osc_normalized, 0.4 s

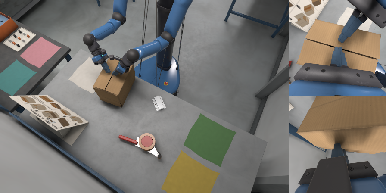R 601 -56 230, 25 61 -75, -95 2 -31, 0. L 592 -5 231, 33 -52 -79, -93 -33 -17, 0. Base. Camera 1016 551 1239, -34 -27 -90, -53 85 -5

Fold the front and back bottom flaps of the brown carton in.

[0.002, -0.001, -0.003, 0.000, 0.000, 0.000, 1.00, 0.000, -0.002, -0.004, 0.000, 0.000, 0.000, 0.89, 0.000, 0.000, 0.000]
